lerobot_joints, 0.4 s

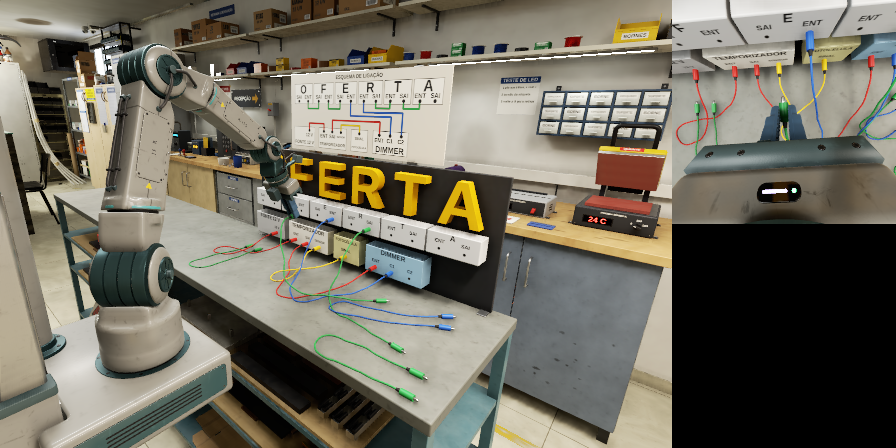R joints -44 18 -32 109 4 31 13, 584 133 1056, 44 -1 -90, -1 -100 0, 12. Torso joints 518. Base. Camera -177 -680 1363, 73 61 -29, 65 -76 2
{"j1.pos": -43.9, "j2.pos": 17.8, "j3.pos": -31.6, "j4.pos": 109.1, "j5.pos": 3.9, "j6.pos": 30.6, "j7.pos": 13.3, "grip.pos": 10, "t1.pos": 518.4, "forward.pos": 0.0, "left.pos": 0.0, "turn_left.pos": 0.0}

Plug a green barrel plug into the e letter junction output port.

{"j1.pos": -37.4, "j2.pos": 29.9, "j3.pos": -27.1, "j4.pos": 94.5, "j5.pos": 9.4, "j6.pos": 33.5, "j7.pos": 11.4, "grip.pos": 0, "t1.pos": 518.5, "forward.pos": 0.0, "left.pos": 0.0, "turn_left.pos": 0.0}
